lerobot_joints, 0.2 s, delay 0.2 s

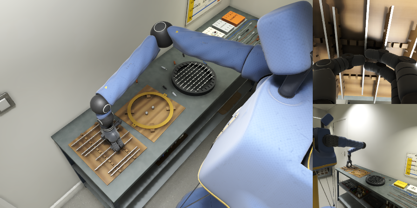R joints 86 -1 -110 90 -70 -4 3, 649 208 30, 0 0 -100, -100 4 0, 0, tips 0 -11 159, 15 9 161, -15 9 160. Torso joints 791. Camera 45 555 1233, 40 -47 -79, -76 -65 0
{"j1.pos": 85.8, "j2.pos": -1.1, "j3.pos": -110.4, "j4.pos": 89.6, "j5.pos": -69.9, "j6.pos": -4.3, "j7.pos": 3.1, "grip.pos": 0, "thumb_x.pos": 0.0, "thumb_y.pos": -10.6, "thumb_z.pos": 158.8, "index_x.pos": 15.2, "index_y.pos": 8.9, "index_z.pos": 160.6, "middle_x.pos": -15.2, "middle_y.pos": 9.1, "middle_z.pos": 159.5, "t1.pos": 790.7}

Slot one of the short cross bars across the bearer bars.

{"j1.pos": 87.8, "j2.pos": -0.2, "j3.pos": -108.5, "j4.pos": 91.9, "j5.pos": -71.8, "j6.pos": -3.1, "j7.pos": 4.9, "grip.pos": 0, "thumb_x.pos": 0.0, "thumb_y.pos": -4.1, "thumb_z.pos": 154.3, "index_x.pos": 15.2, "index_y.pos": 2.9, "index_z.pos": 156.6, "middle_x.pos": -15.2, "middle_y.pos": 3.6, "middle_z.pos": 157.1, "t1.pos": 790.8}
